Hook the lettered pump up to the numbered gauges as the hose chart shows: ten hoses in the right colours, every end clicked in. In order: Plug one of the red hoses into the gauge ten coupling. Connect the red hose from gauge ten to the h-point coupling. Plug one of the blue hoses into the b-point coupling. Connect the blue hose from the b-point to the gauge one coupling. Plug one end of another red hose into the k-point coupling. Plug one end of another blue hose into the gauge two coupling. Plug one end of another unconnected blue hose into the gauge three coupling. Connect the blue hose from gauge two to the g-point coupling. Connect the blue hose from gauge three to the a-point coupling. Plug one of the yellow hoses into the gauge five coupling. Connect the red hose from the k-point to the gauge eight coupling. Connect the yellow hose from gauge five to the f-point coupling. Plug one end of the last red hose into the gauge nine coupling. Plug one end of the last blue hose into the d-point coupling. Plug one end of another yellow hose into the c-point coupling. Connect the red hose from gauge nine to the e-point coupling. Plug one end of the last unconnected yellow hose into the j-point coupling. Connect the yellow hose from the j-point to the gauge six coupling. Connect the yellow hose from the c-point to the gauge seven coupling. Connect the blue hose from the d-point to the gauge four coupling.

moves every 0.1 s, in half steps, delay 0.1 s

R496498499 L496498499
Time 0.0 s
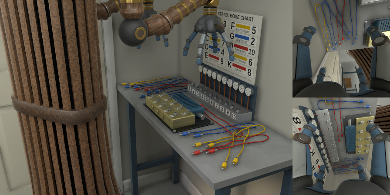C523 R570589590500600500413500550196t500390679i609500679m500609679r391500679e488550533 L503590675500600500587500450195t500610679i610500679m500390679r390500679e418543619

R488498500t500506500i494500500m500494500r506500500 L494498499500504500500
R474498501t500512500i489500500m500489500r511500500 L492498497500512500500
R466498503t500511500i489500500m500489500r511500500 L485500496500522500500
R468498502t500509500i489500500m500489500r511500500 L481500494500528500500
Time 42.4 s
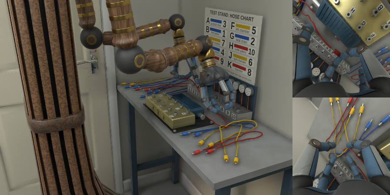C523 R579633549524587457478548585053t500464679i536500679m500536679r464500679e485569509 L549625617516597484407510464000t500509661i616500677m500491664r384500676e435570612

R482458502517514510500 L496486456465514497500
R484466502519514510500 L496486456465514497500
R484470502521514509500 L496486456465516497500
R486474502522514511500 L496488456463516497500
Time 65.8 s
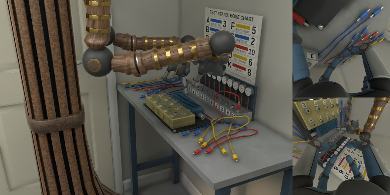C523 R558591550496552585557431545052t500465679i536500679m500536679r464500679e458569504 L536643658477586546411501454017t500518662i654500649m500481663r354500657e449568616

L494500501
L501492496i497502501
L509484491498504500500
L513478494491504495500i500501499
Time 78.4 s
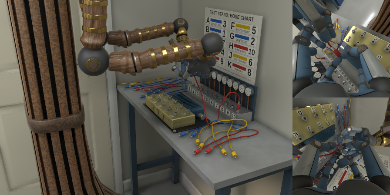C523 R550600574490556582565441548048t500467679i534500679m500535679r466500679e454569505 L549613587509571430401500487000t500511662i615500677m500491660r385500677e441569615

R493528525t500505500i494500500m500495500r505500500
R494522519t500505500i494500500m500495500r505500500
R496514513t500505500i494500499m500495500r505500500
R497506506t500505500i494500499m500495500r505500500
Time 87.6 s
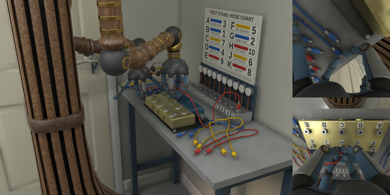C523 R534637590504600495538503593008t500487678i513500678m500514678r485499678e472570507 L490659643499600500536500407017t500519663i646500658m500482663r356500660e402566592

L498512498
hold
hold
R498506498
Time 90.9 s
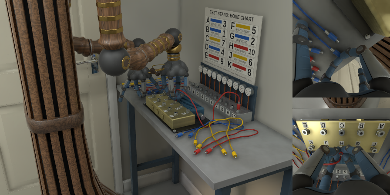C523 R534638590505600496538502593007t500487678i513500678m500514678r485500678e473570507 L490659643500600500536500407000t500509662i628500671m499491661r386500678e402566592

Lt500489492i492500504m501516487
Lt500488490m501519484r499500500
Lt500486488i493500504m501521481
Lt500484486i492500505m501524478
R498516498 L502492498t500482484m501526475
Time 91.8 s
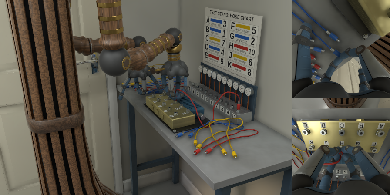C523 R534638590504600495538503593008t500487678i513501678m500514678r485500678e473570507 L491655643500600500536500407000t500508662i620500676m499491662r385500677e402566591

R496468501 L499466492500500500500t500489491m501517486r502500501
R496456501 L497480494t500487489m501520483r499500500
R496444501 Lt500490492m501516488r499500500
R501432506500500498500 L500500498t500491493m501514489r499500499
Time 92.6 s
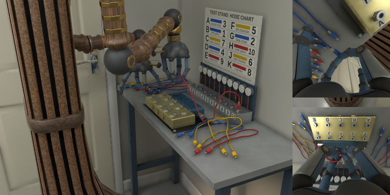C523 R536616594509600498538498593008t500487678i513501678m500514678r485500678e477570509 L491647642500600500537500407000t500509663i616501677m500491663r387500678e401566591

R554436555509500477500
R533458534506500485500
R496494497500500500500
R463524465496500513500 L498498498
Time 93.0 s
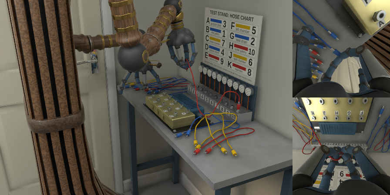C523 R547603605523597503537489592008t500487678i513501678m500514678r485500678e488568513 L491647642500600500537500407000t500509663i615500677m500491663r385500677e401566590

R444544445493500521500
R444558443491500521500
R455568452492500519500
R473574465494500513500
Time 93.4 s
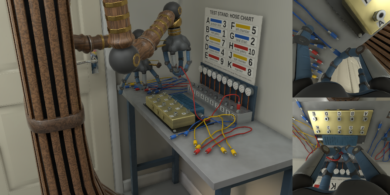C523 R537612595510599498538498593008t500487678i513501678m500514678r485500678e479570509 L491647642500600500537500407000t500509663i615500677m500491663r385500677e401566590

R492576483
R499566492
R499548496
R498528498
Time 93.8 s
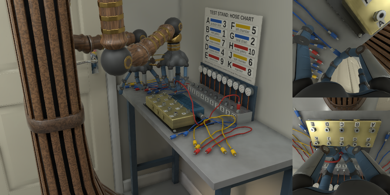C523 R533629590504600495538503593008t500487678i513501678m500514678r485500678e474570507 L491647642500600500537500407000t500509663i615500677m500491663r385500677e401566591

R498514498
R498506498
hold
hold
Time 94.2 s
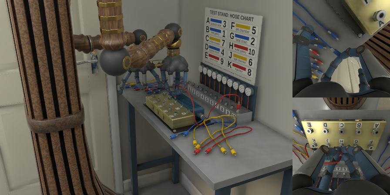C523 R533633590504600495538503593008t500487678i513501678m500514678r485500678e473570507 L491647642500600500537500407000t500509663i615500677m500491663r385500677e401566590

hold
hold
hold
L497498496
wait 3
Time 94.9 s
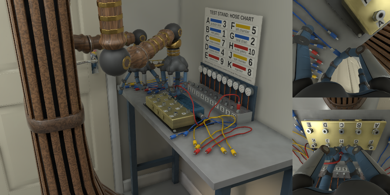C523 R533633590504600495538503593008t500487678i513501678m500514678r485500678e473570507 L491647641500600500537500407000t500509663i615500677m500491663r385500677e401566590

R500508498
R501516496
R499514496
R500510498
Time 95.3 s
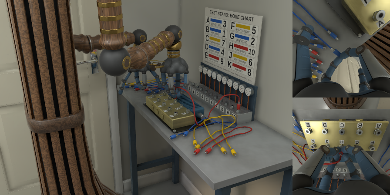C523 R533636590504600495538503593008t500487678i513501678m500514678r485500678e473570507 L491647641500600500537500407000t500509663i615500677m500491663r385500677e401566590

R498510498
R498510498
R498508498
hold
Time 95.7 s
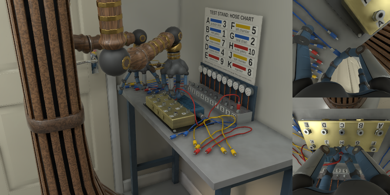C523 R534637590504600495538502593008t500487678i513501678m500514678r485500678e473570507 L491647641500600500537500407000t500509663i615500677m500491663r385500677e401566590

hold
R498508498
R498512498
hold
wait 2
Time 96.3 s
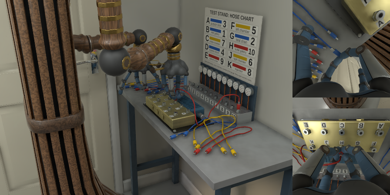C523 R534638590505600495538503593008t500487678i513501678m500514678r485500678e473570507 L491647641500600500537500407000t500509663i615500677m500491663r385500677e401566590

hold
R498510498
R498512498
R498514498
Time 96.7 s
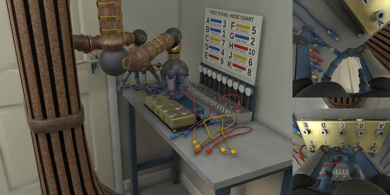C523 R534638590504600495538503593008t500487678i513501678m500514678r485500678e473570507 L491647641500600500537500407000t500509663i615500677m500491663r385500677e401566590

R498514498
R498514498
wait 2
R498518498
R498520498
hold
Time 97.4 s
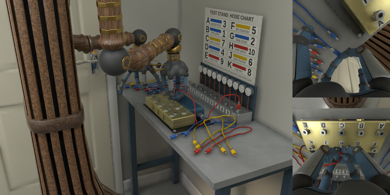C523 R534638590505600495538502593007t500487678i513501678m500514678r485500678e473570507 L491647641500600500537500407000t500509663i615500677m500491663r385500677e401566590

R498520498
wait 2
R498510498
R498500498
R498492498
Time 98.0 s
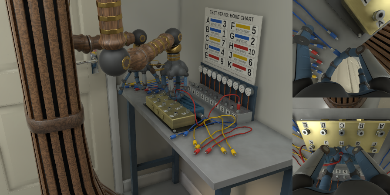C523 R533638590505600495538503593008t500487678i513501678m500514678r485500678e473570507 L491647641500600500537500407000t500509663i615500677m500491663r385500677e401566590

R498482498
R498474498
R498468498
R498470498
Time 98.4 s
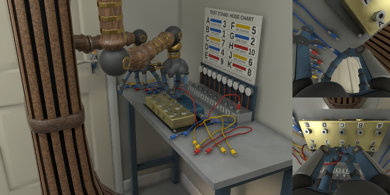C523 R534635590504600495538503593008t500487678i513501678m500514678r485500678e472570506 L491647641500600500537500407000t500509663i615500677m500491663r385500677e401566590

R498480498
R500488500
R500496500
hold
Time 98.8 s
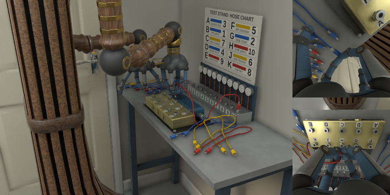C523 R533631590504600496538502593008t500487678i513501678m500514678r485500678e473570507 L491647641500600500537500407000t500509663i615500677m500491663r385500677e401566590

hold
hold
hold
R500506498
R500514498
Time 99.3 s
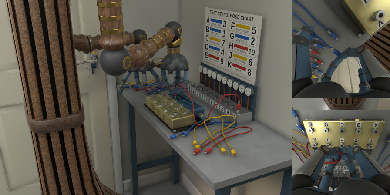C523 R533631590504600495538503593008t500487678i513501678m500514678r485500678e473570507 L491647641500600500537500407000t500509663i615500677m500491663r385500677e401566590

R500516498
R498516498
R498512498
R498508498
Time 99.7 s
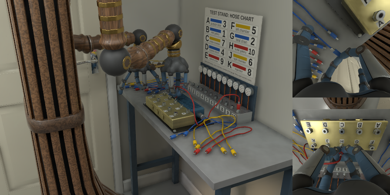C523 R533635590504600495538503593008t500487678i513501678m500514678r485500678e473570507 L491647641500600500537500407000t500509663i615500677m500491663r385500677e401566590

R498508498
R498508498
R498506498
hold
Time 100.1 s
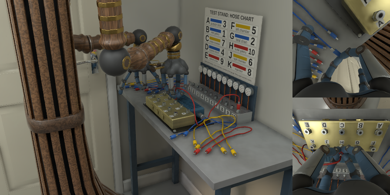C523 R533636590504600495538503593008t500487678i513501678m500514678r485500678e473570507 L491647641500600500537500407000t500509663i615500677m500491663r385500677e401566590

hold
R498506498
R498510498
R498512498
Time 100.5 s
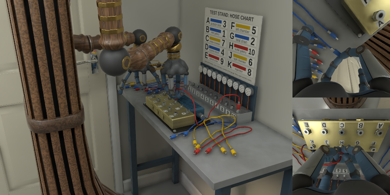C523 R534637590505600495538503593008t500487678i513501678m500514678r485500678e473570506 L491647641500600500537500407000t500509663i615500677m500491663r385500677e401566590

R498514498
R498514498
R498514498
hold
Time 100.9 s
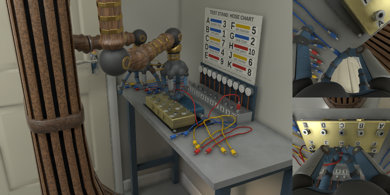C523 R534638590504600495538503593008t500487678i513501678m500514678r485500678e473570507 L491647641500600500537500407000t500509663i615500677m500491663r385500677e401566590

R498510498
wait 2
R498506498
R498502498
R498498498
R498494498
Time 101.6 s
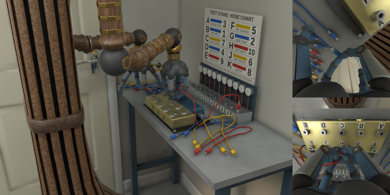C523 R533638590504600495538503593008t500487678i513501678m500514678r485500678e473570507 L491647641500600500537500407000t500509663i615500677m500491663r385500677e401566590

hold
R498494498
hold
hold
R498496498t500515491i478500486m500477486r522500486 L500492498499506496500
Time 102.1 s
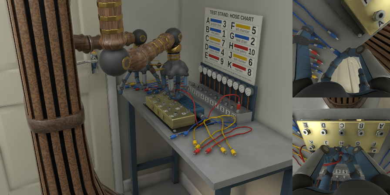C523 R533638590504600495538503593008t500487678i513501678m500515678r485500678e472570506 L491647641500600500537500407000t500509663i615500677m500491663r385500677e401566590

Rt500501500i499500500m500499500r501500500 L501486496499514490500
R498498498t500499500i501500500m500501500r499500500 L501480494496520486500
R498498498t500499499i501500499m500501499r499500499 L503476494496524484500t500490492m500515488r499500500
R498488498t500498499i501500499m500501499r499500499 L505474495496526482500t500488490m500518485
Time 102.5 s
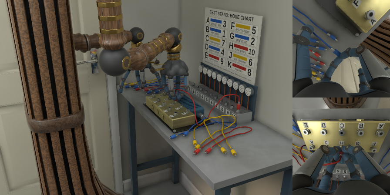C523 R533638590504600495538502593012t500485679i515501679m500517680r483500679e472570506 L492644641507600497525495403000t500509663i615500677m500491663r385500677e398565589

R498472500t500498499i502500499m500502499r499500499 L505474493495526480500t500486488m501521482
R498454500t500491500i510500500m500508500r492500500 L505472493495526480500t500484486m501523479
R498440500t500486500i515499500m500513500r486500500 L503474494495528480500t500483485m501525476
R496424501502500502500t500482501i519499501m500517501r482500501 L505474493493528481500t500481482m500528472
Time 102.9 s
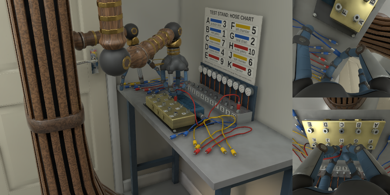C523 R533630590504600496538502593022t500480678i519501678m500521678r479500678e473570507 L494638639520597491503490401000t500509663i615500677m500491663r384500677e393563588

R494412503507498505500r488500501 L505474493493528481500
R495412507513496510500 L505472495495528480500
R493420507522494515500i503500500m500503500 L505472495495528480500
R491434507527492519500 L505474493494528483500
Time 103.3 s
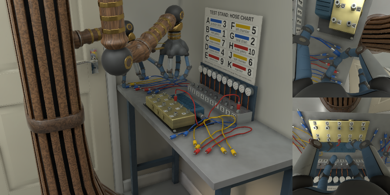C523 R532612592500600504536496593052t500464679i535500679m500536679r465500679e475570507 L495632638531593481480487403000t500508663i615500677m499491663r384500677e390562589

R491448507529492520500 L505474493494528483500
R493452507531492520500 L505474493495528480500
R493452507531492520500 L505474493495528480500
R493452507529492520500 L505472493493526481500
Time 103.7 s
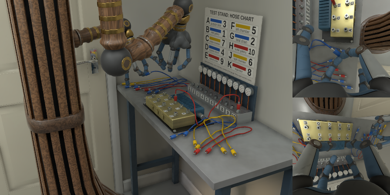C523 R530599595485595526532479593052t500464679i536500679m500536679r465500679e474570506 L497626636539587470457488411000t500508663i615500677m499491663r384500677e390563591

R491454507529492520500 L505472495493526481500
R491454507531490520500 L507474495495528480500
R493454507531492520500 L507474495496528482500
R493454507531492518500 L505474495494528483500
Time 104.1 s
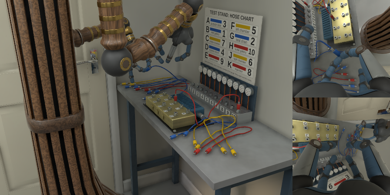C523 R528589598470584545530463588052t500464679i536500679m500536679r465500679e474570505 L499620635543580458438493422000t500508663i615500677m499491663r384500677e391564594

R493456507531492518500 L507474493494528483500
R491456509531492520500 L509472489496526484500
R489460512529492520500 L512470486496520486500
R479486525524492515500 L514470482497512492500
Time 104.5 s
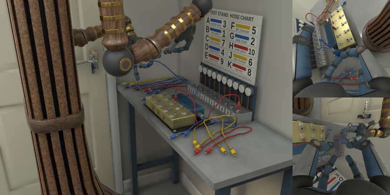C523 R526578601456567560531448580052t500464679i536500679m500536679r465500679e476570505 L501613633543572446423499437000t500508663i615500677m499491663r384500677e395566598

R467516539518494512500 L513474480t500483484m500526475r501500500
R461538544511498507500 L506484487t500486488i497500501m500521481r503500501
R461552544e472500504 Lt500490491i494500502m500516486r505500502
R463556541e474500505 L498498498t500491493i497500501m500514489r503500501
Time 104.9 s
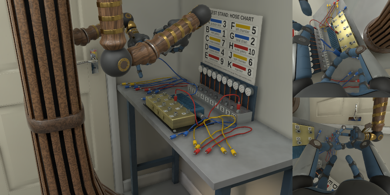C523 R519582610449556566532441575052t500464679i536500679m500536679r465500679e474570505 L503609630543571444421500439000t500509663i614500677m499491663r386500678e397566599

R467552539 Li500501500r501500500
R472544532 Li503500499r498500499
R479534523
R485520512
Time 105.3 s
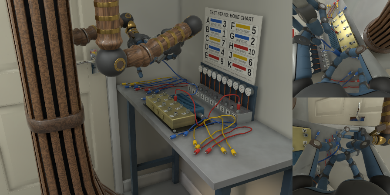C523 R513593618449556566532441574052t500464679i536500679m500536679r465500679e470570505 L503609630543571444421500439000t500509663i613500678m499491663r387500678e397566599

R490510503
hold
R498500498
R500500498500500500500 Lt500491492i502500500r498500499
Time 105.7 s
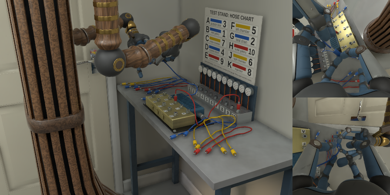C523 R511595619450556566532441574052t500464679i536500679m500536679r465500679e469570505 L503609630543571444421500439000t500509663i614500678m499491663r386500678e397566599

hold
hold
hold
R491514507t500505500i495500500m500494500r505500500
